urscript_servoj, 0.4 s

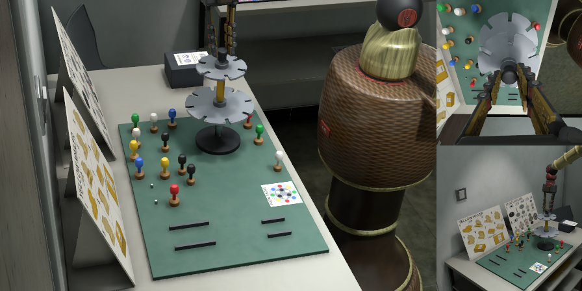R joints 10 -1 32 93 14 60 -109, 535 -27 317, -2 21 -98, -100 -4 1, 30. Torso joints 260. Base. Camera 1055 1434 1146, -27 -76 -60, -95 31 4
servoj([0.1699, -0.0165, 0.5568, 1.6179, 0.2410, 1.0514, -1.9045])
rq_move(197)
set_torso([0.260])
set_base([0.000, 0.000, 0.0000])

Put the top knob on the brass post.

servoj([0.1684, -0.0162, 0.5569, 1.6184, 0.2385, 1.0502, -1.9020])
rq_move(178)
set_base([0.000, 0.000, -0.0001])
